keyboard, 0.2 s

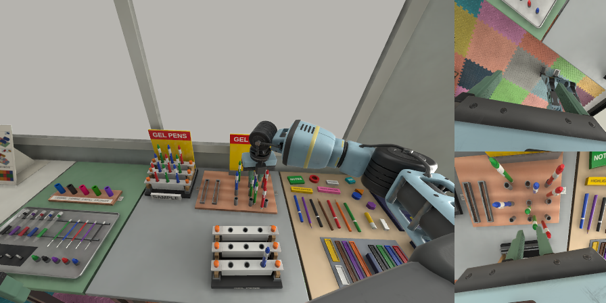R 107 478 480, -1 99 12, 100 0 9, 25. L -447 411 88, -1 100 0, 96 1 27, 110. Base. Head -16 36. Camera 648, 0 59 81, 100 0 0

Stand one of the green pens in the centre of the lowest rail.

R> w28 i1
